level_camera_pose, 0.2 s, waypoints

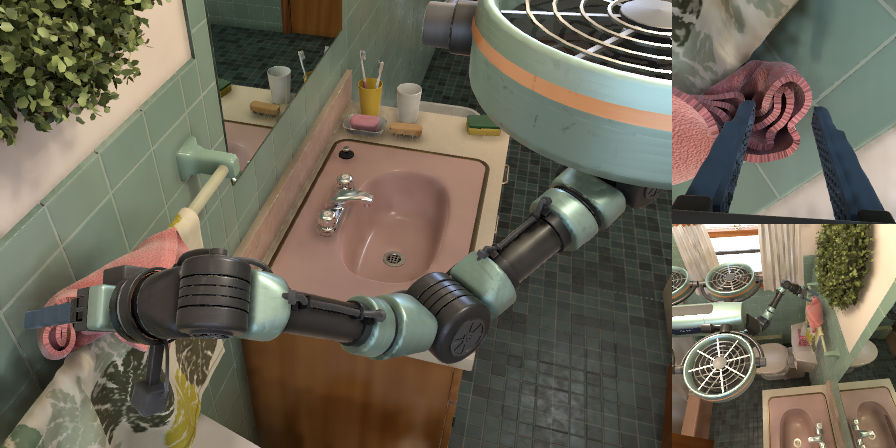R -296 505 430, -79 51 34, -61 -64 -46, 46. Camera 1781, -1 65 76, 100 1 0
R426626358421551534439436454046

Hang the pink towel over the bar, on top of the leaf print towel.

R438619353423554534437435459046
